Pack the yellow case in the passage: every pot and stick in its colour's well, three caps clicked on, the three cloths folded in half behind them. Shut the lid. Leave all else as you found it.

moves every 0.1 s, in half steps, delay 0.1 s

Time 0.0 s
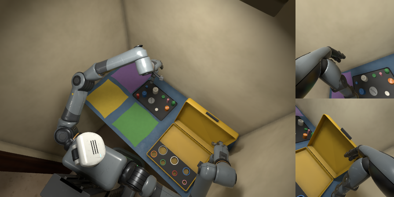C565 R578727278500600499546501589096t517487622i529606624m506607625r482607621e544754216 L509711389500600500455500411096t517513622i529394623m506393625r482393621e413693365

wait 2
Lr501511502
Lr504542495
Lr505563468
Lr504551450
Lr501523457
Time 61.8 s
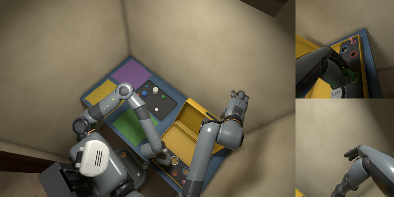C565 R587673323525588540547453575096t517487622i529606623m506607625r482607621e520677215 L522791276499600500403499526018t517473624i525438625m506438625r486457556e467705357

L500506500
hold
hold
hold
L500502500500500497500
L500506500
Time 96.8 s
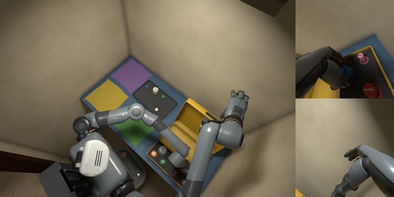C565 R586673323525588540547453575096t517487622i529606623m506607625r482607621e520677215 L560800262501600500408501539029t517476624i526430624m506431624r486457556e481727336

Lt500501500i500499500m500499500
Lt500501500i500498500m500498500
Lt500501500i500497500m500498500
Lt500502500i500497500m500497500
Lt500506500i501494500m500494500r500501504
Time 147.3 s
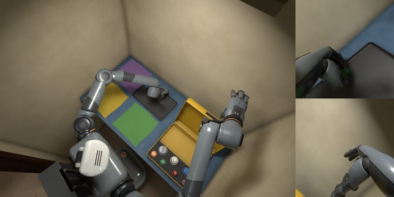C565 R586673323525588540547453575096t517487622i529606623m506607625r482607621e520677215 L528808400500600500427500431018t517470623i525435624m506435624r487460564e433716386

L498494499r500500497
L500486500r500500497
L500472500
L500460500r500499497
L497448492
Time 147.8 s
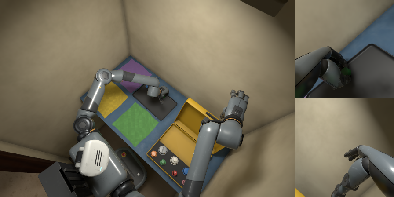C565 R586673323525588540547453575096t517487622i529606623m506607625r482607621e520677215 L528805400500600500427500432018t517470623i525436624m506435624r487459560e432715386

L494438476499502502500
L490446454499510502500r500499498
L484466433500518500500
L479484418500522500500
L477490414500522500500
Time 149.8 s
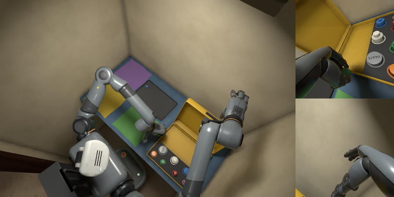C565 R586673323525588540547453575096t517487622i529606623m506607625r482607621e520677215 L517787315500600500400500495018t517470623i525436624m506435624r486458556e444699376

L513498410500522500500
L513498410498520499500
L511498409498522499500e556500451
L511500411498522499500
L511500414500522500500
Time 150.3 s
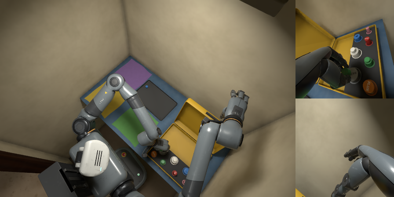C565 R586673323525588540547453575096t517487622i529606623m506607625r482607621e520677215 L520786291500600500401500515018t517470623i525436624m506435624r486458556e459700364

L510506429500518500500
L507516450498512499500
L502522473
L501522490
L498518499
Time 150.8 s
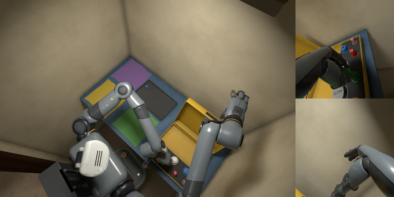C565 R586673323525588540547453575096t517487622i529606623m506607625r482607621e520677215 L522790277500600500403500526018t517470623i525436624m506435624r486458556e467704357

hold
L500502500
hold
hold
L499500502502500501500
L500502500
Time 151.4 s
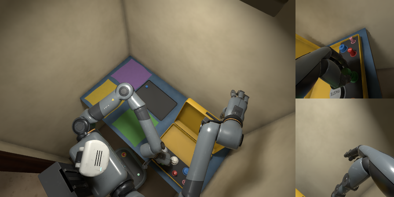C565 R586673323525588540547453575096t517487622i529606623m506607625r482607621e520677215 L522792276500600500403500525018t517470623i525436624m506435624r486458556e467704357

L500504500504500501500
L500504500506500502500
L501504498506500502500
L501506498506500502500
L500508500506500502500
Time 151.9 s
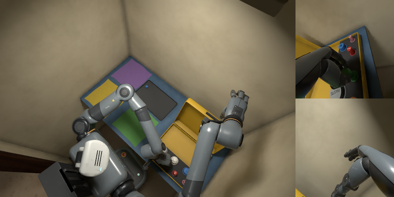C565 R586673323525588540547453575096t517487622i529606623m506607625r482607621e520677215 L522793276498600504403497525018t517470623i525436624m506435624r486458556e469704354

L500506500
L500506500502500501500
L500508500
L500508500
L500508500
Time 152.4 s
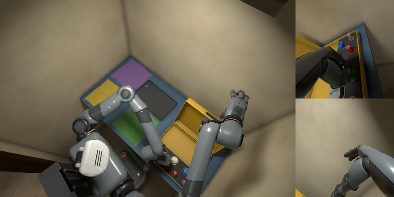C565 R586673323525588540547453575096t517487622i529606623m506607625r482607621e520677215 L522795277497600507403495525018t517470623i525436624m506435624r486458556e470705353

L500506500
hold
hold
L500502500
L500504500
L500506500
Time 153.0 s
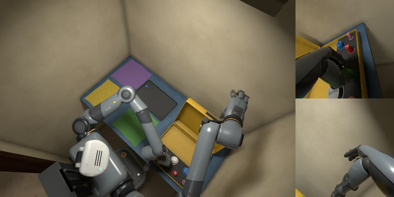C565 R586673323525588540547453575096t517487622i529606623m506607625r482607621e520677215 L522796277497600507403495525018t517470623i525436624m506435624r486458556e470705353

L497508500
L497510500502500501500
L499514502
L499516502500500503500
L496516502
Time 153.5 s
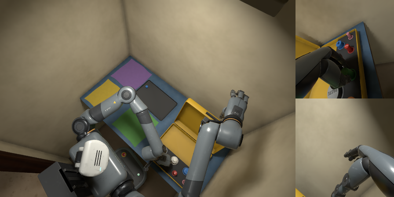C565 R586672323525588540547453575096t517487622i529606623m506607625r482607621e520677215 L522797276497600507403495525017t517470623i525436624m506436624r486458556e471706353

L496518502
hold
L496516502502500504500i499514496r500499500
hold
hold
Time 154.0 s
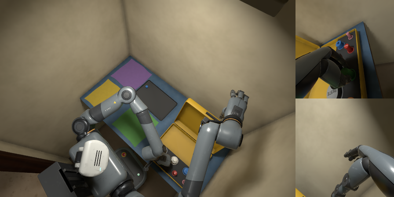C565 R586672323525588540547453575096t517487622i529606623m506607625r482607621e520677215 L522797276497600507403495525017t517470623i525437624m506436623r486457556e471706353

hold
L497512503
L496510502500500503500
L496506502
L496502502
L497498500500500500500
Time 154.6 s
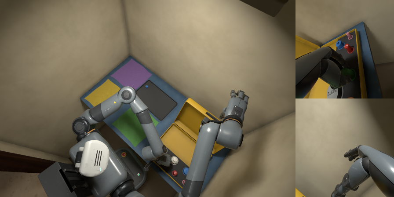C565 R586673323525588540547453575096t517487622i529606623m506607625r482607621e520677215 L522797276497600507403495525017t517471623i525437624m506436623r486457556e471706353

L499496502
L499494502
L498492499
L498492499
hold
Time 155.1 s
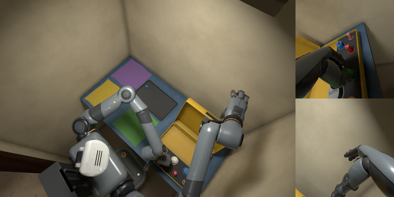C565 R586673323525588540547453575096t517487622i529606623m506607625r482607621e520677215 L522796276497600507403495525018t517470623i525436624m506436624r486457556e470705353

hold
L500500500
hold
hold
hold
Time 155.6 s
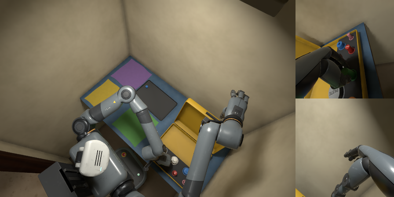C565 R586673323525588540547453575096t517487622i529606623m506607625r482607621e520677215 L522795276497600507403495525018t517470623i525436624m506436624r486457556e470705353

L498502499
L497504500
L499504502
L499504502t502470488i499515495m500515494
L500506500
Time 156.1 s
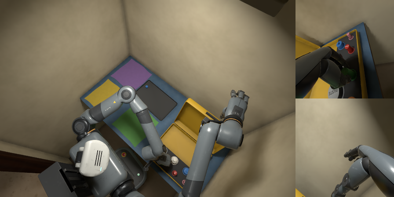C565 R586673323525588540547453575096t517487622i529606623m506607625r482607621e520677215 L522796277497600507403495525018t517470623i525436624m506436624r486457556e470705353

hold
hold
L497502500
hold
hold
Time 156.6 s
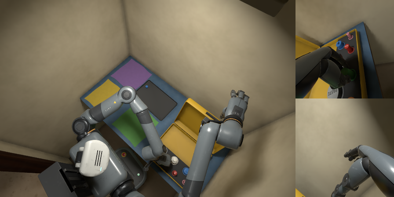C565 R586673323525588540547453575096t517487622i529606623m506607625r482607621e520677215 L522797276497600507403495525018t516470623i525437624m506435624r486457556e470706353

hold
Lt502484495i499508497m500508497
Lt500499500i500501500m500501500
Lt500501500i500499500m500499500
Lt500501500i500498500m500498500
Lt500501500i500498500m500498500
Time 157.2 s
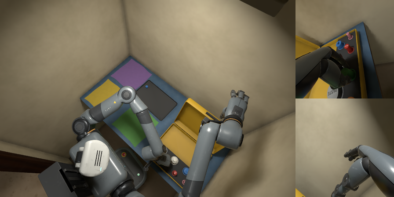C565 R586673323525588540547453575096t517487622i529606623m506607625r482607621e520677215 L522797276497600507403495525021t516473623i525435625m506435624r486457556e470706353

Lt500502500i500497500m500498500
Lt500508500i501492500m500492500r500502504
Lt500506500i501493500m500493500r500503506
Lt501504500i500496500m500497500r500502507
Lr500501506
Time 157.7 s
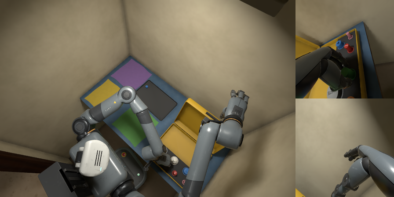C565 R586673323525588540547453575096t517487622i529606623m506607625r482607621e520677215 L522797277497600507403495525036t516479623i526427624m506426624r487459561e470706353

hold
hold
Lr500500501
Lr500500501
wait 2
L500496500
L500492500
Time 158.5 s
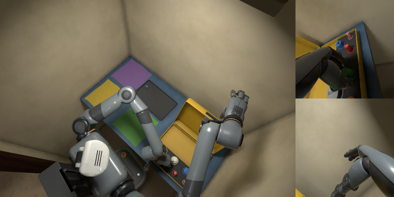C565 R586673323525588540547453575096t517487622i529606623m506607625r482607621e520677215 L522797276497600507403495525036t517480623i526427625m506427624r487460567e470706353

L500486500
L500478500
L500472500
L500470500
L500474500
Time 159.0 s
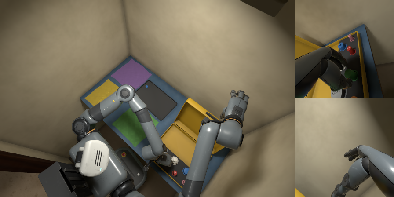C565 R586673323525588540547453575096t517487622i529606623m506607625r482607621e520677215 L522792276497600507403495525036t517480623i526427624m506427624r487460567e469703354

L500480500
L500490500
L500496500
hold
hold
L498500509t500498500
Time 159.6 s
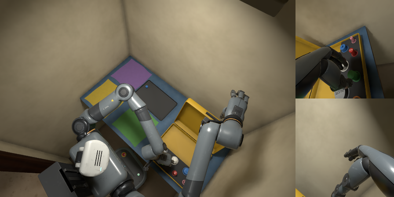C565 R586673323525588540547453575096t517487622i529606623m506607625r482607621e520677215 L522788276497600507403495525036t517480623i526427625m506427624r487460567e468701354

L494500519500496500500t500492499i500504500m500503500r500500499
L489498533498492499500t500498500i500501500m500501500r500500501
L486498546498490499500t501492498i500504499m500504499r500500499
L483498562500488500500t500502500i500500501m500500501r500500501
L481498576500486500500t500503501i500500501
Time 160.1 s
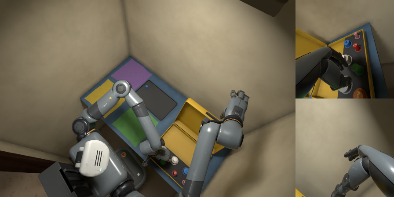C565 R586673323525588540547453575096t517487622i529606623m506607625r482607621e520677215 L520788285497600506402496520026t517473622i526430624m506430624r487460566e464700359

L478498582500484500500i500499500
L477496587500484500500
L476496588500482500500
L476498588500482500500
L477500589500482500500e430492537
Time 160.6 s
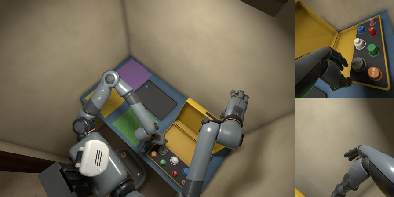C565 R586673323525588540547453575096t517487622i529606623m506607625r482607621e520677215 L513787310497600505400497503032t517477624i526429624m506429625r487460567e445698375

L479500588500484500500e430492531
L479498588501484498500
L479500588500484500500
L482502588500482500500
L482504588500482500500
